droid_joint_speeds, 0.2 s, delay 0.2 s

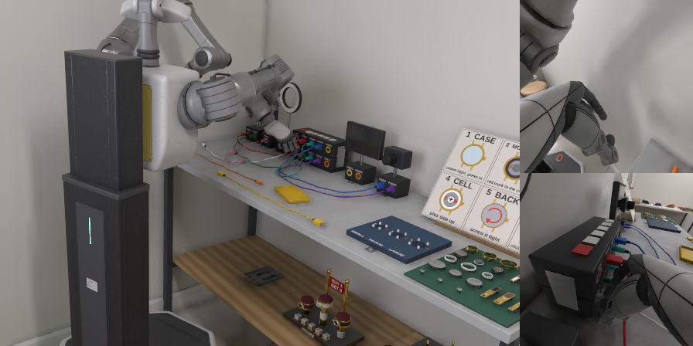R joints 99 13 -121 48 -87 88 -11, 737 -99 29, 43 -15 -89, -32 -95 1, 0, tips 18 42 122, 19 62 123, 7 49 67, -11 46 60. L joints 130 39 -111 127 -54 99 58, 346 181 255, 40 42 -81, 72 -70 0, 17, tips 16 -27 122, 17 -73 124, 7 -47 80, -11 -43 71. Torso joints 635. Base. Camera -1114 -1174 655, 79 52 -32, 57 -82 6

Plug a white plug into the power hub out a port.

[0.04, 0.03, 0.01, 0.11, 0.00, 0.01, 0.07, 1.00, 0.000, 0.000, 0.000, 0.000, 0.000, 0.000, 0.000, 0.000, 0.000, 0.000, 0.000, 0.000, 0.00, 0.00, 0.00, 0.01, 0.00, 0.00, 0.01, 0.84, 0.000, 0.000, 0.000, 0.000, 0.000, 0.000, 0.000, 0.000, 0.000, 0.000, 0.000, 0.000, 0.000, 0.000, 0.000, 0.00]
